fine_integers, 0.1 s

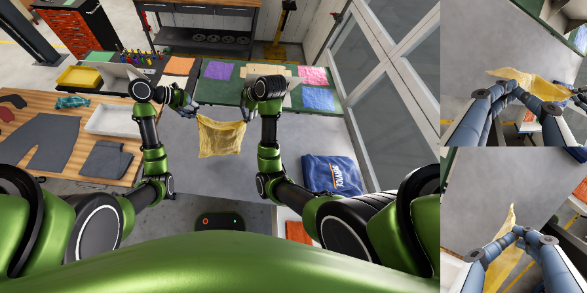R 549 -123 1257, 0 0 -100, -85 -53 0, 0, tips 0 -6 145, 12 6 147, -12 8 146. L 548 117 1286, 21 -33 -92, 13 -92 36, 0, tips 0 6 145, 12 -2 147, -12 0 147. Base. Head 0 62. Camera 96 -4 1824, 47 0 -88, 0 -100 0
54888,-12326,125748,-27470,15194,-50,0,0,-632,14486,1151,573,14733,-1151,778,14607,54837,11666,128585,27646,2369,2661,0,0,613,14525,1152,-176,14659,-1151,-42,14669,0,0,0,-7,10826

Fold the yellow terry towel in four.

55016,-12196,125720,-27489,15216,-56,18,0,1809,13061,1152,-1613,13585,-1151,-1103,13698,54965,11808,128545,27617,2367,2643,0,0,-1849,13009,1152,1835,13522,-1151,1977,13505,-3939,-1035,-778,22,10828
